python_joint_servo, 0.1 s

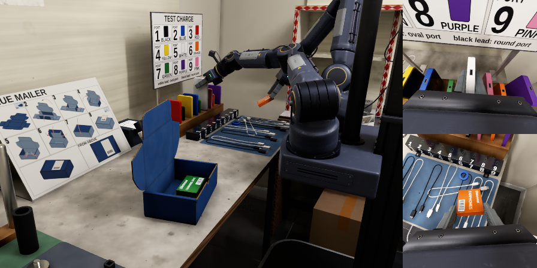R joints -1 1 -41 129 33 28 -97, 358 -342 145, 48 23 -85, 44 -90 0, 60. L joints -63 94 -73 42 25 38 47, 676 -218 174, 82 2 -58, 3 -100 0, 14. Torso joints 469. Base. Camera -110 1140 469, 47 -82 -33, -87 -50 1
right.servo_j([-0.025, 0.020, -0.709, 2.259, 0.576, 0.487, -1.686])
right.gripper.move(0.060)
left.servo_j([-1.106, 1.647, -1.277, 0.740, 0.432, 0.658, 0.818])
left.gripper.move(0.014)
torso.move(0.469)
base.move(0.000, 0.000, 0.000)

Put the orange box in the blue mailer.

right.gripper.move(0.050)
left.servo_j([-1.108, 1.655, -1.276, 0.747, 0.432, 0.649, 0.824])
left.gripper.move(0.000)
